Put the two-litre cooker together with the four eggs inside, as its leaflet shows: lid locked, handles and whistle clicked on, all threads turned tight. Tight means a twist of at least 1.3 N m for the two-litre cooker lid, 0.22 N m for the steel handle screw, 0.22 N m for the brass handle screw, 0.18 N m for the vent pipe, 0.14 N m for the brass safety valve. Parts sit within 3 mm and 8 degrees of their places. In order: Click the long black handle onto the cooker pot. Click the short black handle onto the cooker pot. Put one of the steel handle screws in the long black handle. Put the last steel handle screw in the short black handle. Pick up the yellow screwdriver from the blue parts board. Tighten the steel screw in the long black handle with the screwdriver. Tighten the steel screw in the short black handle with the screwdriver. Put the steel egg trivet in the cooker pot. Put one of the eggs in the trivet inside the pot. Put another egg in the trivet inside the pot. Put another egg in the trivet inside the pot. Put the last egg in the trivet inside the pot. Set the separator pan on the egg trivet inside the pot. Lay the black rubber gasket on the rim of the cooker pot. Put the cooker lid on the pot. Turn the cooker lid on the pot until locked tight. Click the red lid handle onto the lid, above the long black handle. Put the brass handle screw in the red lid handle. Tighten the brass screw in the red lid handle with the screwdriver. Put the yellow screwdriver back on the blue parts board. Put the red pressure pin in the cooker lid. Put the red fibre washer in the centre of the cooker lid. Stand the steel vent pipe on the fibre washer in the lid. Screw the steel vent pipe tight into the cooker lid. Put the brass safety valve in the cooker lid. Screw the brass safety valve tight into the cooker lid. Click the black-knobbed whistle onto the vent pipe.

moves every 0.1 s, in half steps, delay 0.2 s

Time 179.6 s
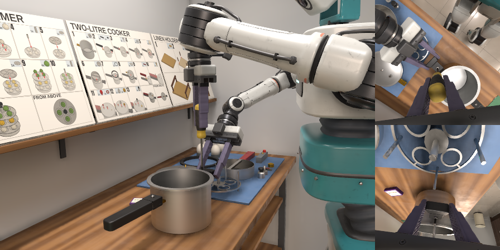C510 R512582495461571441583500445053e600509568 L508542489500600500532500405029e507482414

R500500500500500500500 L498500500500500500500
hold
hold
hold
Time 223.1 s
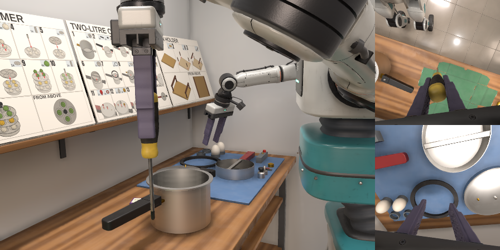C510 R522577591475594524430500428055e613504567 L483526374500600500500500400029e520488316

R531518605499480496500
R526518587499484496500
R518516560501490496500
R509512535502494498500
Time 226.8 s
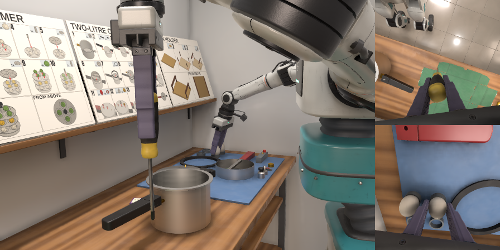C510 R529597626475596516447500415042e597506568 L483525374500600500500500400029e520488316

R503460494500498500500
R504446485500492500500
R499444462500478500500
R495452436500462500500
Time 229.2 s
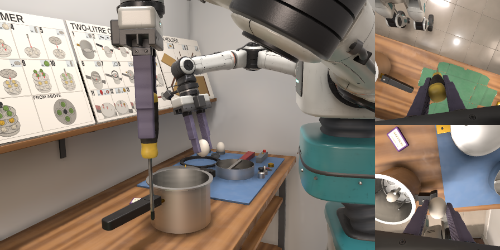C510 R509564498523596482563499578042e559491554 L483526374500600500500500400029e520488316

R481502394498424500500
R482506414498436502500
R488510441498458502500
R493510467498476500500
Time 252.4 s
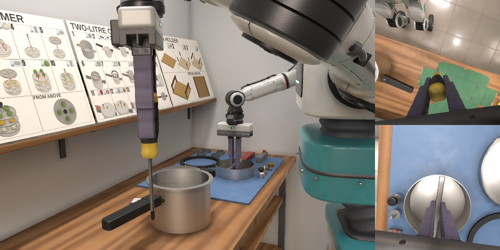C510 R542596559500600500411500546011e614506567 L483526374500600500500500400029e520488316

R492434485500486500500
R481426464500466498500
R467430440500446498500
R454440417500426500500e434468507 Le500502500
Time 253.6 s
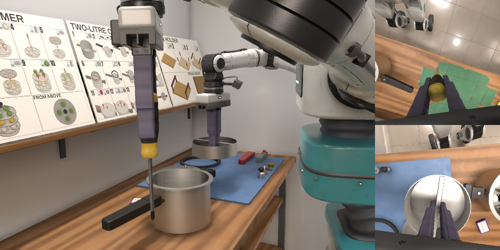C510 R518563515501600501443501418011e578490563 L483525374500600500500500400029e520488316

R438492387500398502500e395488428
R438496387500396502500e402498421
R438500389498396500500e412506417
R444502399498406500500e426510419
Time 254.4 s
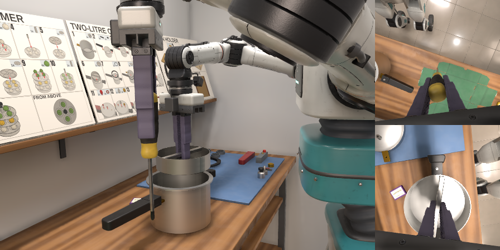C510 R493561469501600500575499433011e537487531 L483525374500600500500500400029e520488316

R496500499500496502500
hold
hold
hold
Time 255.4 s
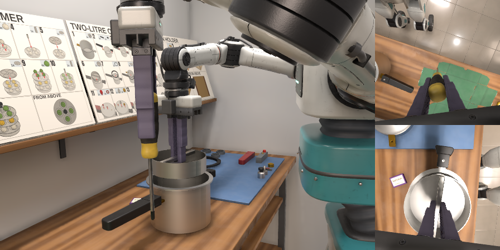C510 R491562466500600500582500442011e534488527 L483525374500600500500500400029e520488316

R500542502
R500548500
R500548500
R500542500
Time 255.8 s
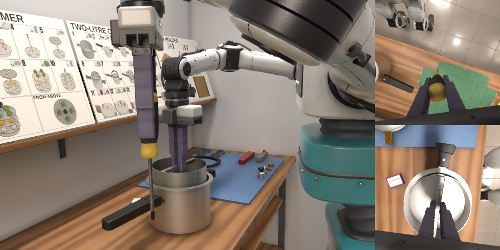C510 R491569466500600500582500443011e533492527 L483525374500600500500500400029e520488316

R500532500e498512498
R500520498e497504496
R500510500
hold
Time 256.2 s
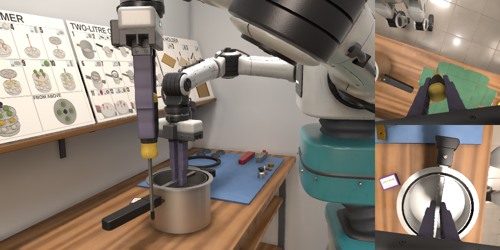C510 R491579466500600500582500443011e532497527 L483526374500600500500500400029e520489316

hold
hold
R500500500500500500524
hold
hold
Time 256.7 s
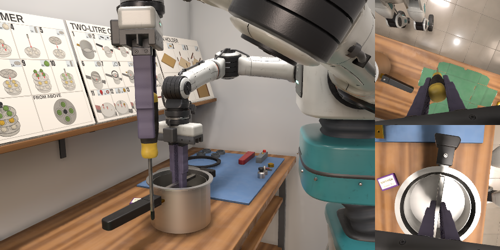C510 R491580466500600500582500443011e532497527 L483526374500600500500500400029e520489316

hold
hold
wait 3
R500490500
R502478500
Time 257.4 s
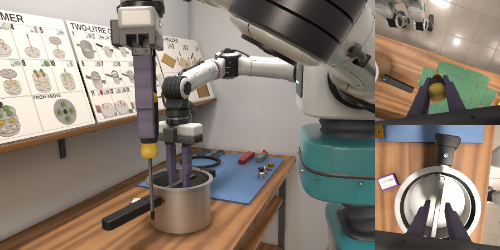C510 R491580466500600500582500443035e532497527 L483526374500600500500500400029e520489316

R503462504
R504452514
R511452535
R518460560500498500500
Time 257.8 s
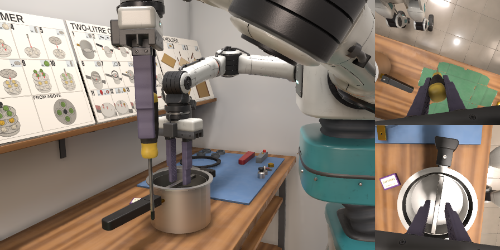C510 R492575466500600500582500443035e533495527 L483526374500600500500500400029e520489316

R526476589500496500500e554486571
R533490608500496498505e568492579
R535502618500496498500e575500578
R535510620
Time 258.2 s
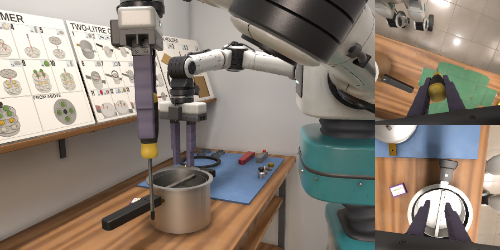C510 R495567479499600500583501444035e541491538 L483526374500600500500500400029e520489316

R535516620502496500500
R537520620
R537524618500498498500
R537526618500496498500e582518539
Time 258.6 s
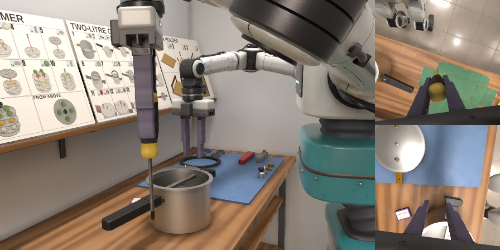C510 R503568505500600500584500446040e559493555 L483525374500600500500500400029e520488316

R535526618502496500500e583514533
R535524618502496500500e578518526
R535526620e569520519
R535526618502498500500e564516513
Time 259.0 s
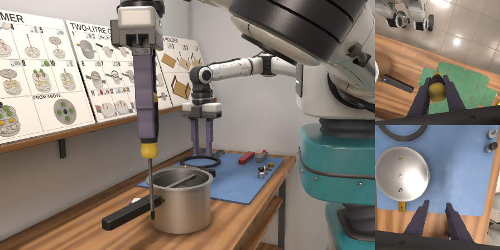C510 R511574530500600499586500449040e578498564 L483525374500600500500500400029e520488316

R535526618502496500500e556510508
R537526618502496500500
R535526618502496500500
R534526616
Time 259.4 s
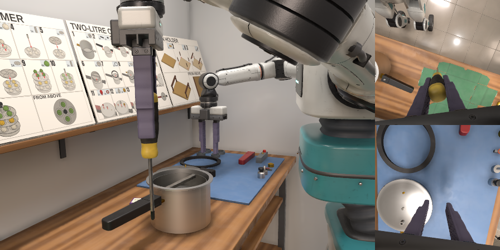C510 R519580557500600499587499451040e592501567 L483526374500600500500500400029e520489316

R531522607502498500500
R527520593502496500500
R519514566
R511508539
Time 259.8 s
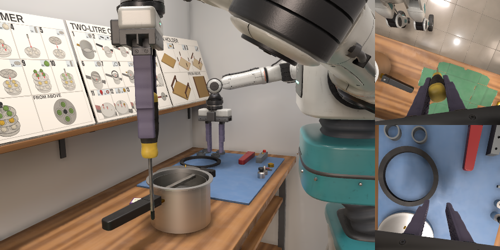C510 R526585581501600499588499453040e598504568 L483525374500600500500500400029e520489316

R504502518
hold
R498500500
hold
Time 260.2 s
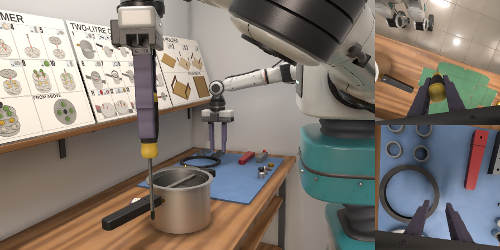C510 R529587592500600500589499454040e599505568 L483525374500600500500500400029e520489316

R500502500
R500508500
R498516500
R496528501
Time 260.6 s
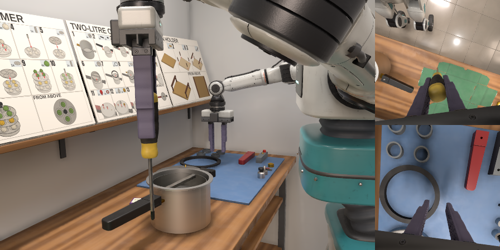C510 R529587592500600500589500454040e599505568 L483525374500600500500500400029e520489316

R498538500500500502500
R500540500
R498536500
R498528500e486500502
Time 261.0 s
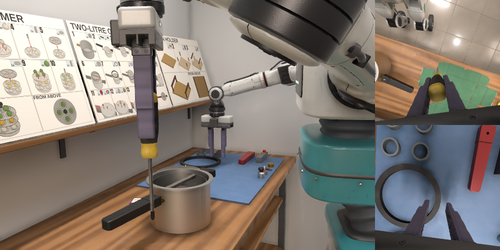C510 R529594592500600500589500454040e597506568 L483526374500600500500500400029e520489316

R500522500
R500514500
R500510500
R498504500
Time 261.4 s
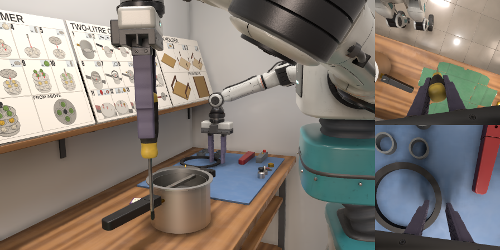C510 R529600592500600500589500454040e595506568 L483525374500600500500500400029e520488316

hold
R500500500500500500460
hold
hold
hold
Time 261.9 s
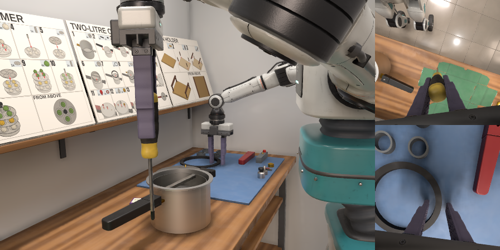C510 R528601592500600500589500454040e595507568 L483526374500600500500500400029e520489316

hold
hold
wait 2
R500490500
R500478500
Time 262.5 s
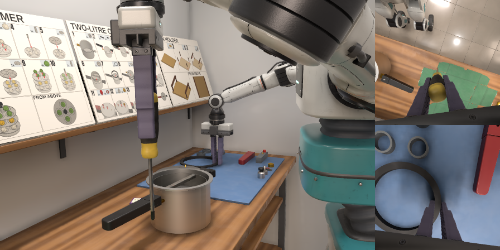C510 R528601592500600500589500454015e595507568 L483525374500600500500500400029e520489316

R499458496
R498440488
R495432464
R494432442
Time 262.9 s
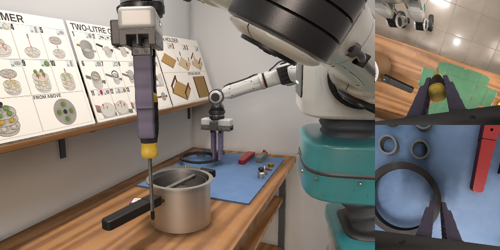C510 R528594591500600500589500454015e596506568 L483525374500600500500500400029e520489316

R488442417
R486452399
R485456391
R485458389e484484498
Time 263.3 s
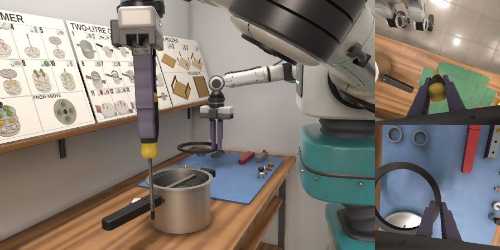C510 R526581577500600501589501454015e601504568 L483525374500600500500500400029e520488316

R484460387e471478498
R484462385
R486468383
R484472383
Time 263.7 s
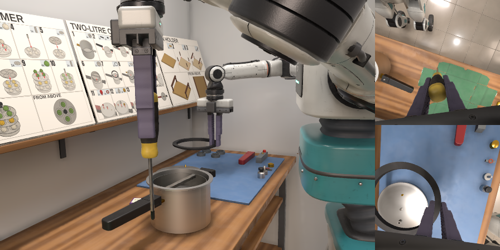C510 R523571553500600501589501454015e597501568 L483525374500600500500500400029e520488316

R484478383
R484484383e431474483
R484488381
R484490381
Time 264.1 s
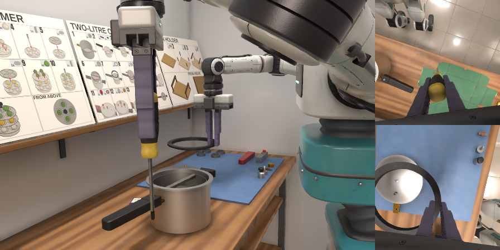C510 R520566527500600501589500454015e586497566 L483526374500600500500500400029e520488316

R484492381
R484492381
R484494381e411478442
R484494381e414476433
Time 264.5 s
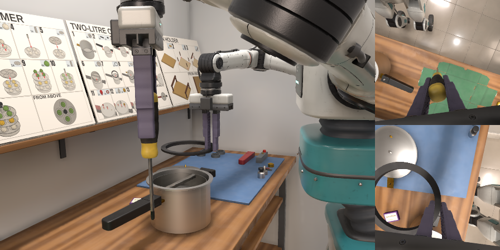C510 R516564501500600501589500454015e567492559 L483525374500600500500500400029e520489316

R482492381e417482425
R484494383e425488422
R485494393e437490422
R487494407e450492430
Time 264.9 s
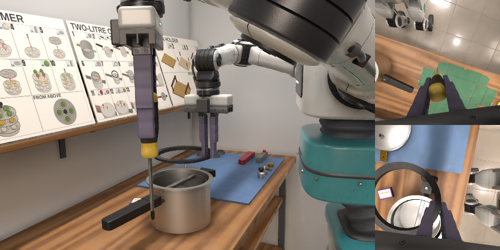C510 R512562475500600501589500454015e547487544 L483525374500600500500500400029e520488316

R491496435e469492450
R495498460
R496498484
hold
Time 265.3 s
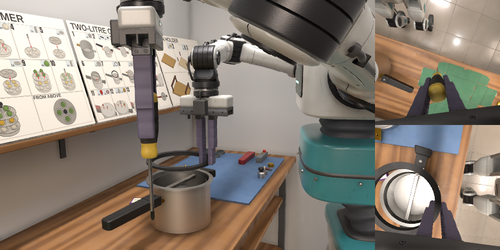C510 R510562458500600501589500454015e536485528 L483526374500600500500500400029e520488316

hold
R500500500
hold
R500504500
R500508500
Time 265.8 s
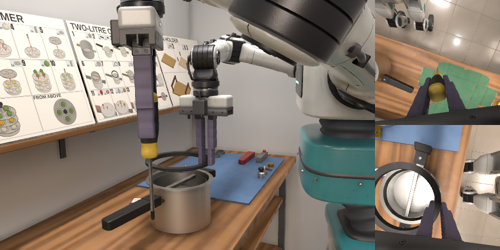C510 R510561456500600500589500454015e535485527 L483525374500600500500500400029e520489316

R500518500
R500526498
R502534498498498500500
R500536500
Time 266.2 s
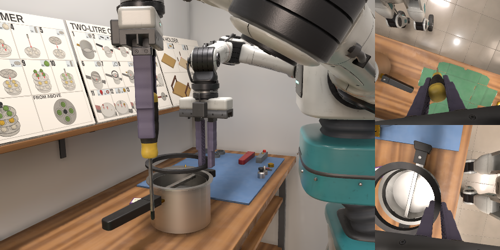C510 R510564456500600500589500454015e534486526 L483525374500600500500500400029e520489316

R500532502
R500524500
R500514498
R500508500
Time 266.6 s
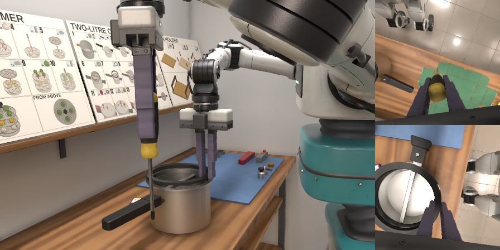C510 R510571456500600499589500455015e533491527 L483525374500600500500500400029e520489316

hold
R500504500502500498500
hold
hold
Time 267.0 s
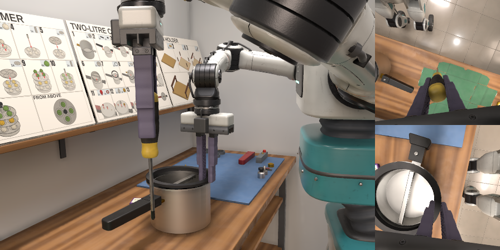C510 R510573456499600499589501454015e533491527 L483525374500600500500500400029e520489316

R500500500500500500500
hold
hold
hold
R500500500500500500515
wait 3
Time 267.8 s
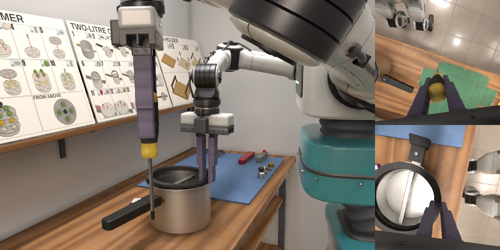C510 R510573456499600500589501454015e533491527 L483525374500600500500500400029e520489316

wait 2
R500492500
R499484504500502498500
R495478521500510498500
R490476542498520500500
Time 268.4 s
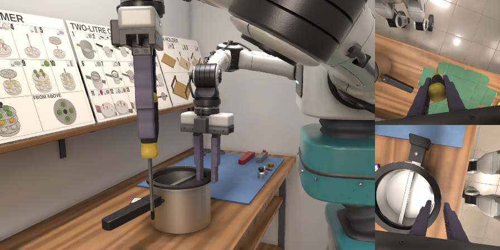C510 R510572456499600500589501454030e533491527 L483525374500600500500500400029e520489316

R486480571496532503500
R481488597496544503540
R477496614495554505540e567498578
R474500621495558505540
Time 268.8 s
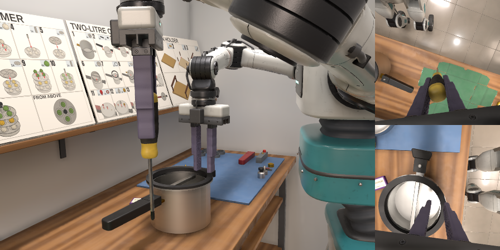C510 R508567465499600498581500442030e538489534 L483526374500600500500500400029e520489316

R475500625497558506540
R475504627499558506540
R475508625499556506540
R475514625499556506540e560510536
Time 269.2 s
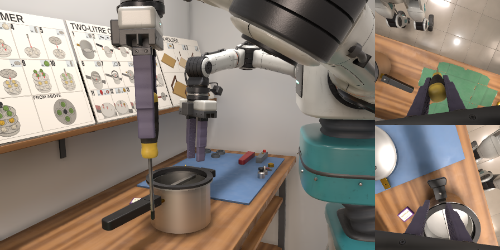C510 R502567491493600496550500413049e554491551 L483525374500600500500500400029e520489316

R475524623501556506540
R474532621501556508540
R476540620501556508540
R478540620503554508539
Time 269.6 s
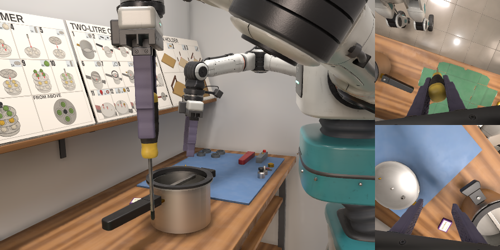C510 R497570518488599499509500400070e568494560 L483526374500600500500500400029e520489316

R481538610503548506500
R481532594503542506500e506508503
R485522567503530506500
R491514540503518504500
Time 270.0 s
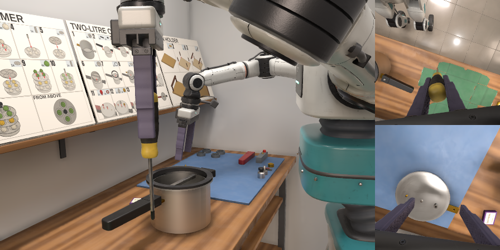C510 R492579544484599505469500405110e574499563 L483525374500600500500500400029e520489316

R499508518502508502500
hold
hold
hold
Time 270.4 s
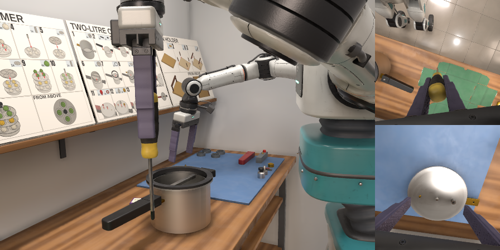C510 R490582554483598509454500411128e574500563 L483525374500600500500500400029e520488316

R498510500
R496522501
R494534501
R494540503
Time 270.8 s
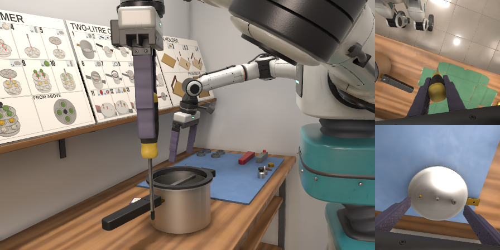C510 R490583554482598509455500411128e574500563 L483525374500600500500500400029e520488316

R494540503500500502500
R494534503
R494524503
R498514500
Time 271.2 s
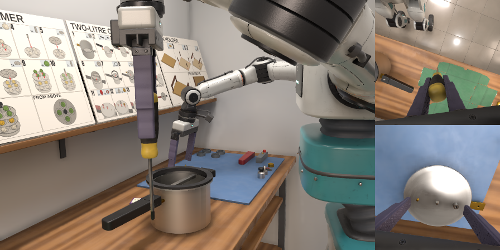C510 R489591555482598509455500411128e572503562 L483526374500600500500500400029e520488316

R498506500
hold
R500500500
R500498498500500500460
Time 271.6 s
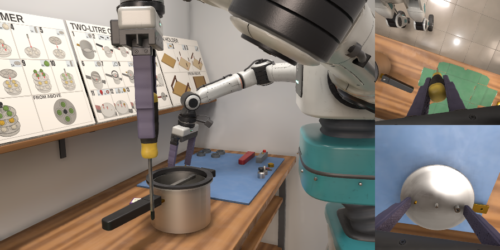C510 R488595555482598509455500411128e571505562 L483525374500600500500500400029e520488316

R500498500500500500460
R500500500500500500460
hold
hold
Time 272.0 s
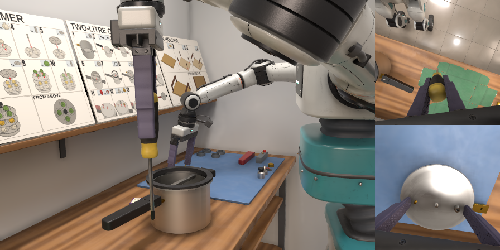C510 R488595555482598509455500411128e571505562 L483525374500600500500500400029e520488316

R500500498500500500460
R500500500500500500490
R500500500500500500490
R500500500500500500490
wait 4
R500490500
R500480500
R502458498
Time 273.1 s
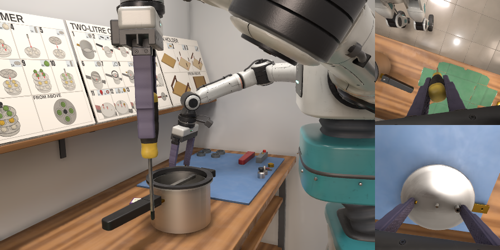C510 R488595555482598509455500411111e571505562 L483525374500600500500500400029e520488316

R505442495e513476504
R507428493e515468504
R510424484500498500500
R509430466500496500500
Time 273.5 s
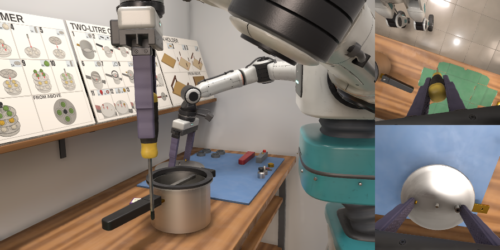C510 R489587555482598510455500411111e573502563 L483525374500600500500500400029e520488316

R507438447500494500500
R503444423500490500500
R501450403500486500500
R499454393500484500500e467472482
